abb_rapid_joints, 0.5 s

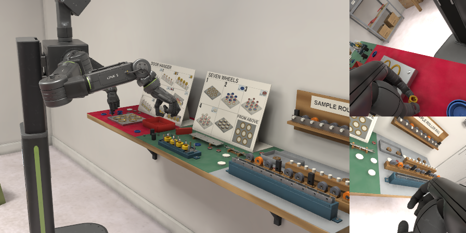R joints 106 120 -95 123 70 -69 31, 330 -531 224, 0 -1 -100, 91 -42 0, 12, tips 14 22 91, 14 57 92, 6 36 62, -8 34 55, -18 33 50. L joints 91 87 -126 106 125 -52 -105, 327 353 21, 7 -1 -100, 14 99 0, 3, tips 13 -28 105, 13 -51 106, 6 -37 57, -8 -35 51, -18 -34 46. Torso joints 721. Base. Camera -188 -1932 640, 35 90 -27, 93 -36 1
T_ROB_R: MoveAbsJ [106.2,119.6,-95.4,123.4,69.6,-69.2,30.5], vmax, fine, tool0;
T_ROB_R: g_MoveTo 12.3;
T_ROB_R: Set_thumb [13.9,21.6,90.9];
T_ROB_R: Set_index [14.2,56.6,92.0];
T_ROB_R: Set_middle [5.6,36.3,62.2];
T_ROB_R: Set_ring [-8.3,33.6,55.4];
T_ROB_R: Set_little [-17.9,32.7,49.8];
T_ROB_L: MoveAbsJ [90.8,87.2,-126.2,106.5,124.9,-52.1,-104.9], vmax, fine, tool0;
T_ROB_L: g_MoveTo 3.0;
T_ROB_L: Set_thumb [12.6,-27.9,105.0];
T_ROB_L: Set_index [13.2,-50.6,105.8];
T_ROB_L: Set_middle [5.6,-36.5,57.5];
T_ROB_L: Set_ring [-8.2,-34.6,51.0];
T_ROB_L: Set_little [-18.2,-33.9,46.2];
Set_torso [721.0];
Set_base [0.0,0.0,0.0];

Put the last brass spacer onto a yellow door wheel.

T_ROB_R: MoveAbsJ [106.1,119.6,-95.6,123.4,69.6,-69.1,30.5], vmax, fine, tool0;
T_ROB_R: Set_index [14.1,56.6,92.0];
T_ROB_R: Set_middle [5.6,36.4,61.7];
T_ROB_R: Set_ring [-8.4,33.6,55.5];
T_ROB_R: Set_little [-17.3,32.4,49.6];
T_ROB_L: MoveAbsJ [83.5,75.7,-119.9,95.2,127.8,-69.6,-91.5], vmax, fine, tool0;
T_ROB_L: g_MoveTo 0.0;
T_ROB_L: Set_thumb [13.3,-33.6,103.6];
T_ROB_L: Set_index [14.0,-45.1,104.3];
T_ROB_L: Set_middle [5.5,-36.4,57.3];
T_ROB_L: Set_ring [-8.2,-34.7,50.9];
T_ROB_L: Set_little [-18.0,-33.9,46.1];
Set_base [0.1,0.0,0.0];
